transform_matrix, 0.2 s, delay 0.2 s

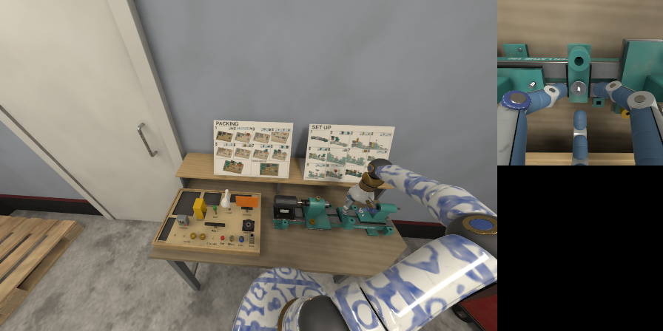R 493 -287 152, 0 0 -100, 50 87 0, 38, tips 0 -27 147, 23 14 147, -23 13 146. Base. Head 4 42. Camera 24 156 812, 74 5 -67, 7 -100 0
matrix: -0.867 0.498 0.002 0.493 0.498 0.867 0.000 -0.287 -0.002 0.002 -1.000 0.152; gripper: 0.038; thumb: 0.000 -0.027 0.147; index: 0.023 0.014 0.147; middle: -0.023 0.013 0.146
base: 0.000 0.000 0.000
head: 0.068 0.733

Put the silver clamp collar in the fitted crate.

matrix: -0.864 0.503 0.004 0.510 0.503 0.864 -0.004 -0.290 -0.005 -0.002 -1.000 0.134; index: 0.024 0.014 0.147; middle: -0.023 0.014 0.146
